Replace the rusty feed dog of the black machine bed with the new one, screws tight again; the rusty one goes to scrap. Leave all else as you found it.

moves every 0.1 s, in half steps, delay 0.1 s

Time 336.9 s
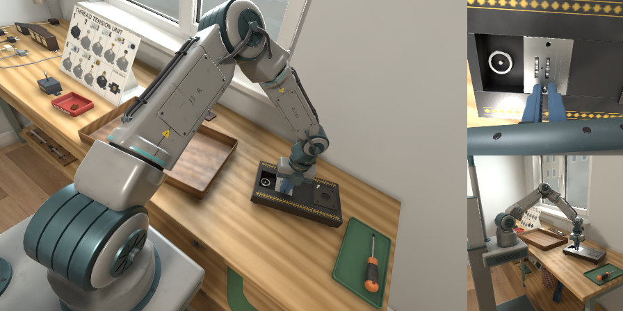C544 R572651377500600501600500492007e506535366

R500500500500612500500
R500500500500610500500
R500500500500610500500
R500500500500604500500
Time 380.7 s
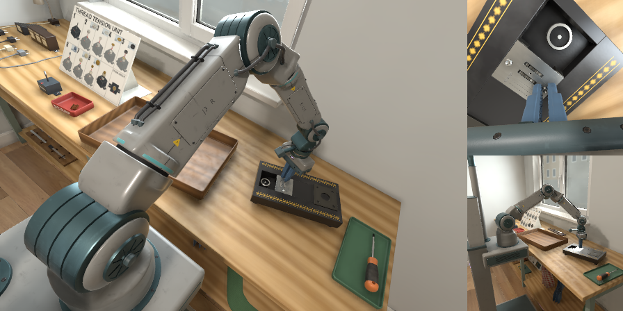C544 R575651391500600501447499585007e513537364

R502500499499610498500
R502500499499610498500e470522529
R502500499500612500500
R502500499500612500500
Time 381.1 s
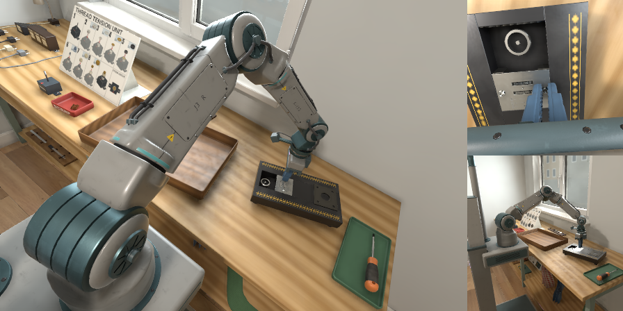C544 R575651392500600501533499595007e508540369

R502500499500612500500
R500500500499612498500
R500500500500612500500e476528522
R500500500500610500500
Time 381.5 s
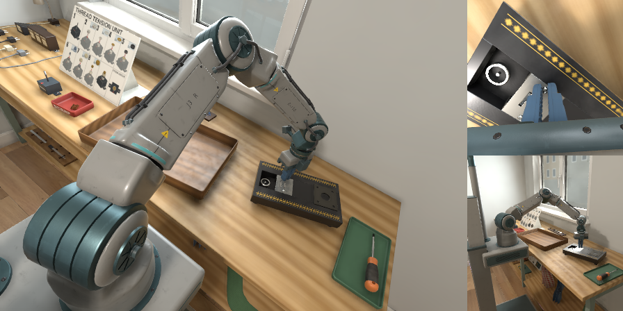C544 R575651392500600501586500551007e503545373

R500500500500610500500
R500500500498612501500
R499500498500612500500
R499500498500612500500e482526515
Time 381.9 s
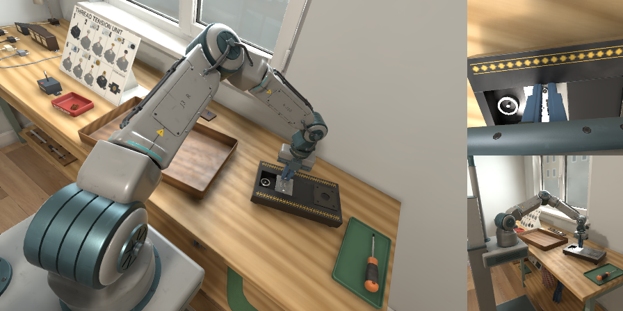C544 R575651392500600501597500474007e500550377

R499500498500612500500
R500500500498604501500
R500500500498566501500
R500500500500526500500
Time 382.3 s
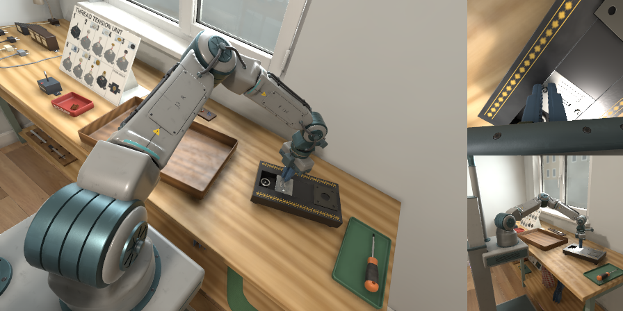C544 R575651392500600501549501413007e497555379

hold
R500498500500502500500
hold
hold
